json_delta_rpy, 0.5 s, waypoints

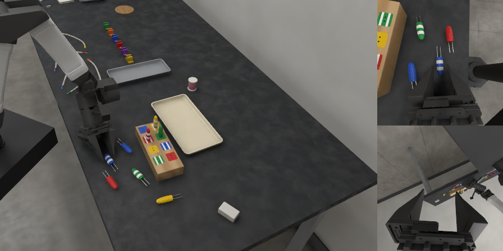R 251 -87 129, 21 69 -69, -57 66 49, 75. L 337 438 18, 44 -37 -82, -51 -86 11, 32. Camera 750 -98 780, -22 69 -69, 92 38 8

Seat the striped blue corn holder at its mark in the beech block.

{"right": {"position": {"x": -0.2, "y": 0.2, "z": 0.0}}, "left": {"position": {"x": 0.9, "y": 1.2, "z": -2.5}, "rotation": {"roll": 0.1, "pitch": -0.1, "yaw": -0.1}, "grip": 0.32}}
